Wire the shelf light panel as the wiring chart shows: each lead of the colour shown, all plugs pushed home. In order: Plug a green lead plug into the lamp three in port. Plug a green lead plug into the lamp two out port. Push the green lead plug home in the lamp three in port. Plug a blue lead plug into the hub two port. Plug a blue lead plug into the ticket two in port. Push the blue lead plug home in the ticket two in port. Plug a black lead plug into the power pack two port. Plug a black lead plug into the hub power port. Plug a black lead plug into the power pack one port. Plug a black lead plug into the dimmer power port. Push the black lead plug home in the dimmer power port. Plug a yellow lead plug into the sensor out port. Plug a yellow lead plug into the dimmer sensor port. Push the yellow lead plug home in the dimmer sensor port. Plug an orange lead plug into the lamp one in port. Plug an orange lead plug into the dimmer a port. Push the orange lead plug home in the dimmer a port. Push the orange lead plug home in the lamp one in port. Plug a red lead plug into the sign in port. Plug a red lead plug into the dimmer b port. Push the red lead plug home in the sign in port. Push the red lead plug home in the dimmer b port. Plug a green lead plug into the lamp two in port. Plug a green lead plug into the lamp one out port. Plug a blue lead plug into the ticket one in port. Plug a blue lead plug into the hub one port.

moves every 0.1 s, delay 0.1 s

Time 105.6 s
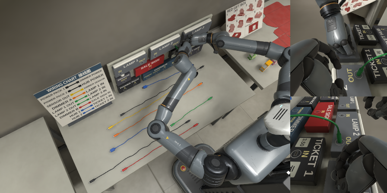C565 R567757471454559566411477459000t515543605i524549606m506545563r486543557e679710401 L547739440462564567425521437008t517471607i525436609m506456575r487460567e515738314

Rt507518489
Rt507517491i499484489 L500500501
R499500500t503493506i500508506m500499502r500499501 L500500500
Rt502492506m500499506r500498505
Ri500508505m500499508r500498506
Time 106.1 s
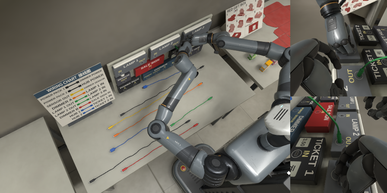C565 R567757471454559567411477460000t514549603i524543604m506545563r486543557e680710401 L547739440462564567425521437008t517471607i525436609m506456575r487460567e515738315

Rt502494503i500506503m500500507r500499506
Rt502494502m500500505r500499505
Rt501494502i500506502m500500503
Rt501491502i501508502m500500502r500500502
Rt501485503i501514503r500500501
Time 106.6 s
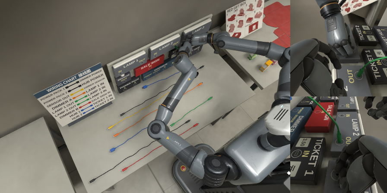C565 R567757471455559567411477460000t513546605i524547607m506544573r487540565e680710401 L547739440462564567425521437008t517471607i525436609m506456575r487460567e515738315

Rt499485502i501515501m500500501r500500501
Rt501488500m500500501
Rt502494500
R501499499i500501500
R506492495t502500500
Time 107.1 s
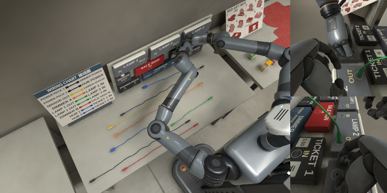C565 R567757471455559567411477460011t514527607i526566610m506544575r487540567e680710401 L547739440462564567425521437008t517471607i525436609m506456575r487460567e515738315

R512482489i500499499
R517477486
R519479487t501501500
R513487492i500499500
L500500501
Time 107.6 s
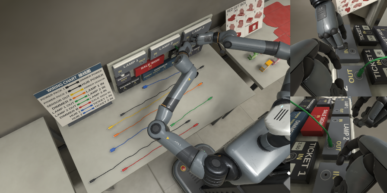C565 R574749466455559567411477460011t516527607i526565609m506544575r487540567e688703396 L547739440462564567425521437008t517471607i525436609m506456575r487460567e515738314

hold
hold
hold
hold
Re504511500
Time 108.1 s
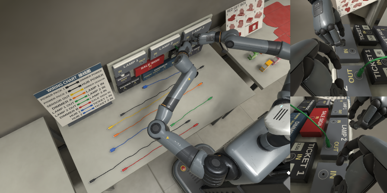C565 R575748465455559567411477460009t517528607i526564609m506544575r487540567e689703395 L547739440462564567425521437008t517471607i525436609m506456575r487460567e515738315

Re506517500
Re504518501
Re503518501
Re504520500
Re502522501
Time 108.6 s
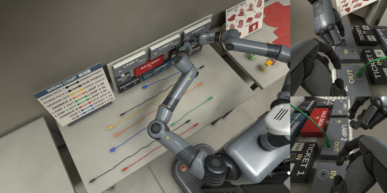C565 R575748465455559566411478460009t517528607i526564609m506544575r487540567e691710396 L547739440462564567425521437008t517471607i525436609m506456575r487460567e515738315

R500499500e503524500
Re501526499 Le500500500
Re500527499
Re499529498
R500499500e497533497
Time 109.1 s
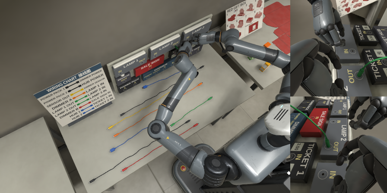C565 R575748465455559566411478460009t517528607i526564609m506544575r487540567e692724396 L547739440462564567425521437008t517471607i525436609m506456575r487460567e515738315

Re495528498
hold
R500499500
hold
hold
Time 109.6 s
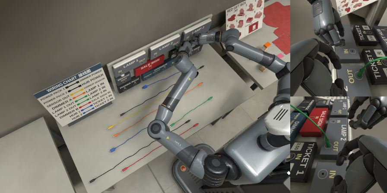C565 R575747465455559566411478460009t517528607i526564609m506544575r487540567e690734395 L547739440462564567425521437008t517471607i525436609m506456575r487460567e515738315

R503507497497505501500t500499500i500502500
R506514494493509502500t500498500
R508518492491512502500
R509520491490514502500
R509521490489515502500
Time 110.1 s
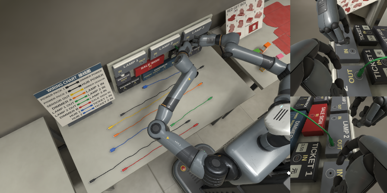C565 R578753463462564566408473473012t517527607i526566609m506544575r487540567e693736393 L547739440462564567425521437008t517471607i525436609m506456575r487460567e515738315

R509521490489515502500e500534487
R509521491490516503500e499535485
R510521491490516503500e498531485
R510521491489515502500e497528486
R509522490489515502500
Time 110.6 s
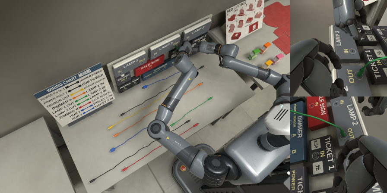C565 R584765458477576561406466507012t517526607i526566609m506544575r487540567e694752386 L547739440462564567425521437008t517471607i525436609m506456575r487460567e515738315

R509522491489515502500
R508521491489515502500
R505521491489515502500
R502521492489515502500
R499521493489515501500
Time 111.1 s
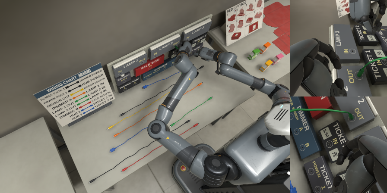C565 R588777452489587548415467540012t517526607i526566609m506544575r487540567e691765378 L547739440462564567425521437008t517471607i525436609m506456575r487460567e515738315

R496520493490515501500
R495519493490515502500
R494520493489515502500
R494519493489515502500
R494519493489515502500
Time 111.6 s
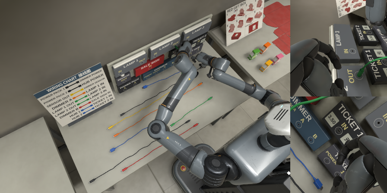C565 R587789448497595531432476569012t517526607i526566609m506544575r487540567e681774374 L547739440462564567425521437008t517471607i525436609m506456575r487460567e515738315

R494520492489515502500
R494520493489515502500
R495519493489515502500
R495519493490515502500
R496516494491512501500
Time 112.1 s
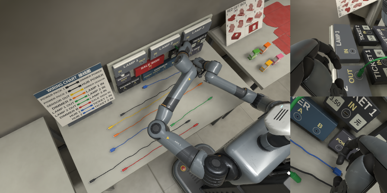C565 R584800443499599510456490589012t517526607i526566609m506544575r487540567e670780371 L547739440462564567425521437008t517471607i525436609m506456575r487460567e515738315

R497512496493509501500
R498506498497505501500
R499502499499502500500
hold
hold
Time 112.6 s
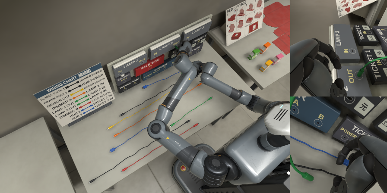C565 R582806440498600500470499595012t517526607i526566609m506544575r487540567e664782369 L547739440462564567425521437008t517471607i525436609m506456575r487460567e515738315

R497503498502496499500
R494508495504492497500
R491512492505489496500
R489514491505489496500
R488516490504492497500
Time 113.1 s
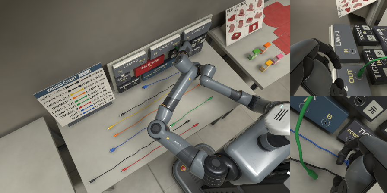C565 R580809439502600505460496592012t517526607i526566609m506544575r487540567e665782369 L547739440462564567425521437008t517471607i525436609m506456575r487460567e515738315

R488517489502495498500
R490514490
R493510494
R496505497
hold
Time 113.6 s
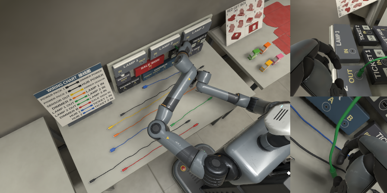C565 R575817434505600509452494588012t517526607i526566609m506544575r487540567e664783368 L547739440462564567425521437008t517471607i525436609m506456575r487460567e515738315

hold
hold
R501502500501500500500
R501504500502501499500t501503500i500497500
R501504500t500505500i499495500
hold
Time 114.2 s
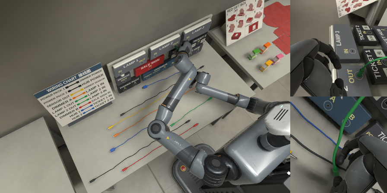C565 R575818434505599510453493588012t517527607i526565609m506544575r487540567e664784367 L547739440462564567425521437008t517471607i525436609m506456575r487460567e515738315

R500500500t500503500i500495500
Ri499495500
Rt500501500i499495500
Rt500502500i499495500
Rt500503500i499495500
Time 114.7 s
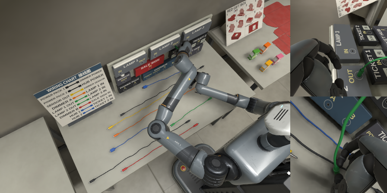C565 R575819434505599510453493588003t517532608i525557609m506544575r487540567e664784367 L547739440462564567425521437008t517471607i525436609m506456575r487460567e515738315

Rt500499500i500499500
Rt501502499i500498498m500500499
Rt501504498i500496497m500500497r500500497
Rt501506498i500496497
Rt501507497i500494497m500500497r500500497
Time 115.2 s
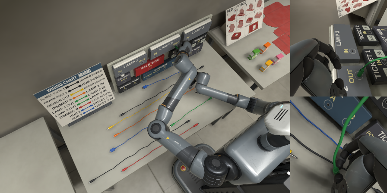C565 R575819434505599510453493588001t517532607i525555609m506544574r487540566e664784367 L547739440462564567425521437008t517471607i525436609m506456575r487460567e515738315

Rm500500497r500500497
Rm500500497r500500497
Rt501505498i500495497m500500497r500500497
Rt501503499i500497498m500500497r500500497
Rt501502499i500498499m500500498
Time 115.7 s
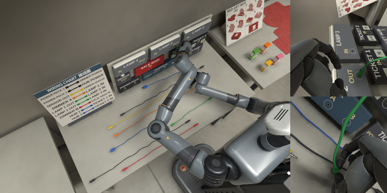C565 R575819434505599510453493588000t517533607i525555609m506544569r487540561e664784367 L547739440462564567425521437008t517471607i525436609m506456575r487460567e515738315

Rt500501500i500499500m500500501r500500501
Rt500499500i500501500
hold
Rt500498500i500502500
Rt500497500i500503500
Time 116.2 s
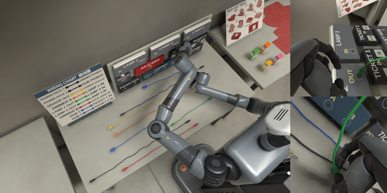C565 R575819434505599510453493588002t517532608i525556609m506544569r487540561e664784367 L547739440462564567425521437008t517471607i525436609m506456575r487460567e515738315

Rt500496500i500504500
Rt500498500i500506500m500500502r500500502
Rt500501500m500500504r500500504
Rm500500505r500500504
Rr500500503
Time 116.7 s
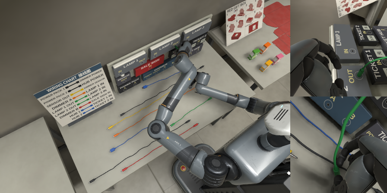C565 R575819434505599510453493588008t517529608i525562609m506544571r487540563e664784367 L547739440462564567425521437008t517471607i525436609m506456575r487460567e515738315

R499501499m500500502r500500502
R499502498t501503500i500497500m500500501
Rt500504500i499495500m500500501r500500501
Rt500504500i499494500
Rt500503500i500494499
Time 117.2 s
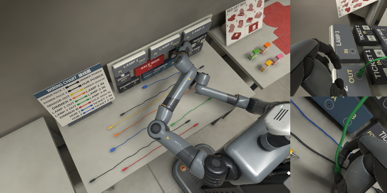C565 R574819434505599510453493588004t517532607i525561609m506544575r487540566e663784367 L547739440462564567425521437008t517471607i525436609m506456575r487460567e515738315

Rt500498500i500499499
Rt501500499i500498498m500500499
Rt501503498i500496498m500500497r500500497
Rt501506497i500495497
Ri500496498m500500497r500500497
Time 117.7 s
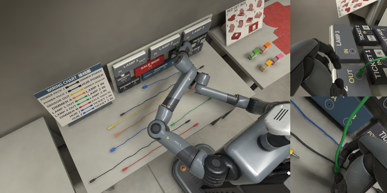C565 R574819434505599510453493588001t517533607i525557608m506544574r487540566e663784367 L547739440462564567425521437008t517471607i525436609m506456575r487460567e515738315

Rt501506498i500495498m500500497r500500497
Rm500500497r500500497
Rm500500497r500500497
Ri500494497m500500497r500500497
R500499500t501507497i499493496m500500497
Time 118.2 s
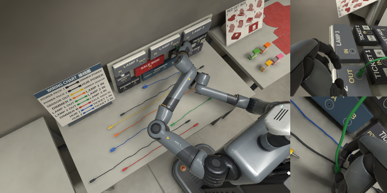C565 R574819434505599510453493588000t517534607i525556609m506544569r487540561e663784367 L547739440462564567425521437008t517471607i525436609m506456575r487460567e515738315

R501495501501498499500t502512495i499489494m500500497r500501498
R503490501503496499500t503515493i499486492m500500497e507496505
R504483502504494500500i499486491m500501498r500501499e512494506
R506478503505492500500t504515493i499485491m500501498r500501499e514494507
R507472504507489499500
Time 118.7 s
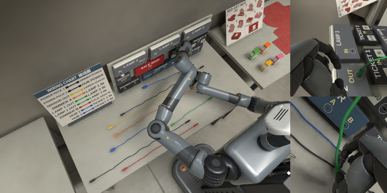C565 R575815434506599515448490585000t516535607i525556609m506544565r487541558e666782368 L547739440462564567425521437008t517471607i525436609m506456575r487460567e515738315

R509470505509487498500i499485490r500501499
R509472505509486499500
R507475504509485499500
R507477504509485499500
R507478504510485499500
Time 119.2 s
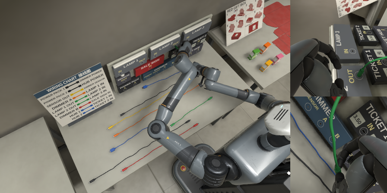C565 R579800437502595531429480567000t516535607i525556610m506545563r487542557e677777373 L547739440462564567425521437008t517471607i525436609m506456575r487460567e515738315

R507477504510485499500
R507477503509486498500
R507477503509486498500
R507477504509485499500
R507477505509485499500
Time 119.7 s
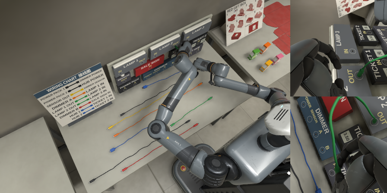C565 R583787440494588547413472540000t516535607i525556610m506545563r486542557e689768376 L547739440462564567425521437008t517471607i525436609m506456575r487460567e515738315

R506477506510485499500
R502476508510485499500
R499474511509486499500
R496472514509486499500
R494472517509485499500
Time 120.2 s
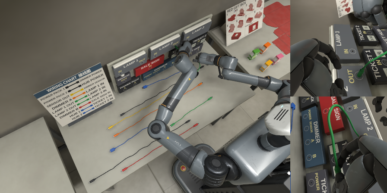C565 R584773445480578559405470508000t516535607i525556610m506545563r486542557e698754382 L547739440462564567425521437008t517471607i525436609m506456575r487460567e515738315

R491471519509485499500
R490470519509485498500
R490470519509485498500
R491470519509486499500
R493475517507488499500
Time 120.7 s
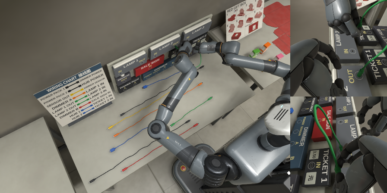C565 R579756455465568564406475476000t516535607i525556610m506545563r486542557e697731391 L547739440462564567425521437008t517471607i525436609m506456575r487460567e515738315

R494481512505491499500
R496490505503495500500
hold
hold
hold
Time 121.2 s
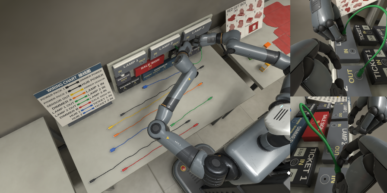C565 R576748461456563565411478461000t516535607i525556610m506545563r486542557e694723394 L547739440462564567425521437008t517471607i525436609m506456575r487460567e515738315

hold
R495508502t506521488i499479484
R490515505t506523486i498478482
R489517506t506523487i498478483r500501499
R490515506t506519490i499481486m500500499
R493510505t506514494i499485490m500501498r500501498
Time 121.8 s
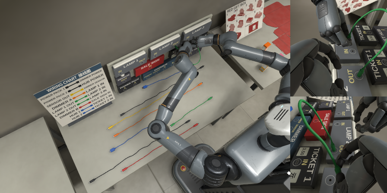C565 R573753463457563564411478461000t515535607i525556610m506545563r486543557e690727396 L547739440462564567425521437008t517471607i525436609m506456575r487460567e515738315

R495505504t506511495i499487491m500500499r500500499
R496502505
R496500505r500500501
hold
hold
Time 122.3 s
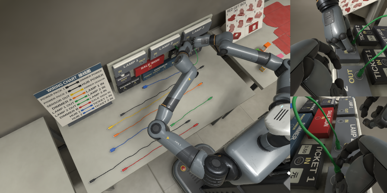C565 R570756466456563565411478461000t516535608i525556610m506545562r486543555e686730398 L547739440462564567425521437008t517471607i525436609m506456575r487460567e515738315

hold
R500500500
R500500500
hold
R499501502t505513494i499486491m500500501
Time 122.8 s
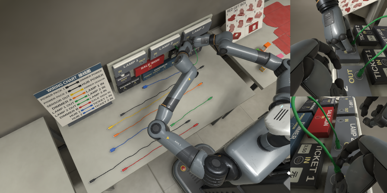C565 R570756466457563565411478461000t516535608i525556610m506545562r486543556e686730398 L547739440462564567425521437008t517471607i525436609m506456575r487460567e515738315

R498502505i499485490
R498501505t505514493
R499500504
R499499503t504515492i499484489
R498499502t504516492
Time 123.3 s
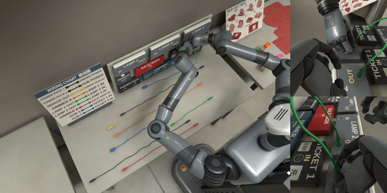C565 R569757468457563564411478461000t517534608i525556610m506545563r486543556e684731398 L547739440462564567425521437008t517471607i525436609m506456575r487460567e515738315

Rt504517491i499483488
Rt505520489i499481486
Rt505522488i498479484
R499499502t505524486i498477482
R499499501t506525485i499476481
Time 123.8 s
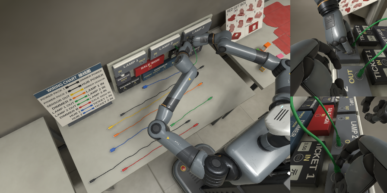C565 R569757468457563564410478461000t517535608i525556610m506545563r486543556e684731398 L547739440462564567425521437008t517471607i525436609m506456575r487460567e515738315

R500499498500500500500
R501499496
R502502495t507522486i498477481
R502503496t507518490i499480485m500500499r500500499
R502503498499500499500t506514493i499484488m500501498
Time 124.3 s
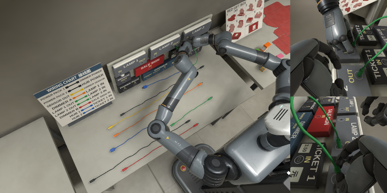C565 R569757466457563564411478461000t515535608i525556611m506545563r486543556e685731398 L547739440462564567425521437008t517471607i525436609m506456575r487460567e515738315

Rt506511494i499487490m500500499
R500500500500500500500
Rm500499501r500500501
hold
R500500501
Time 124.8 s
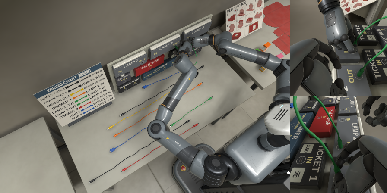C565 R569758466457564564410478461000t517534608i525556610m506545562r486543556e685731398 L547739440462564567425521437008t517471607i525436609m506456575r487460567e515738315

R499501503
R498501504t503514493i499486491m500500501e496499502
R498500504t503515493e498497501
R498499503i499486490
R499499502t504516492i499485489
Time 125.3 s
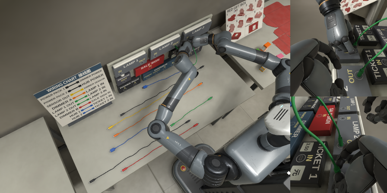C565 R569758468457564564410478461000t517534608i525556610m506545563r486543556e684731398 L547739440462564567425521437008t517471607i525436609m506456575r487460567e515738315

R499500502
Rt505517491i499483488
R499500503t505520489i499481486
Rt505522487i499480484
R499499503t505524486i498478482
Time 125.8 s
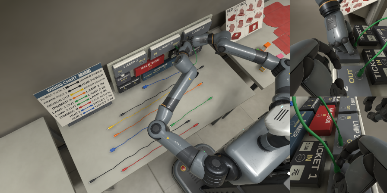C565 R568758468457564564410478461000t517534608i525556610m506545563r486543556e683731399 L547739440462564567425521437008t517471607i525436609m506456575r487460567e515738315

Rt505525485i498477481
hold
hold
R499499503
R499499504
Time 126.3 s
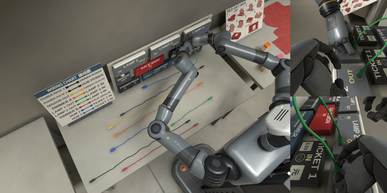C565 R568758469457564564410478461000t517534608i525556610m506545563r486543556e683731399 L547739440462564567425521437008t517471607i525436609m506456575r487460567e515738315

hold
R499499505
hold
hold
hold
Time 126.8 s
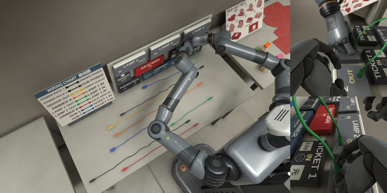C565 R568758469457564564410478461000t517534608i525556610m506545563r486543556e683731399 L547739440462564567425521437008t517471607i525436609m506456575r487460567e515738315

hold
R498499506
hold
hold
hold
R499499505
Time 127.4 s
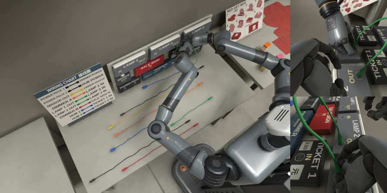C565 R568758469457564564410478461000t516534608i525556610m506545563r486543556e682731399 L547739440462564567425521437008t517471607i525436609m506456575r487460567e515738315

hold
R498499506
hold
hold
hold
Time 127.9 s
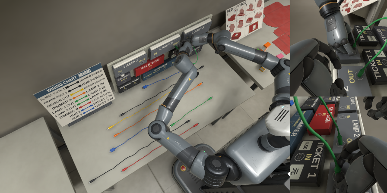C565 R568758469457564564410478461000t516534608i525556610m506545563r486543556e682731399 L547739439462564567425521437008t517471607i525436609m506456575r487460567e515738315

hold
hold
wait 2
R498500505505500493500
R497500505509500486500
R496500504510501484500
